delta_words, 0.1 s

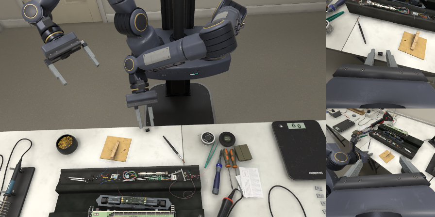R -296 512 524, 56 54 -62, -73 -4 -69, 110. L -100 714 445, 13 64 -75, -98 0 -17, 32. Camera 747, -4 81 58, 100 5 0

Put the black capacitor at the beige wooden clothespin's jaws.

R right 0 tipaway 0 L right 1 down 2 near 1 tipaway 0
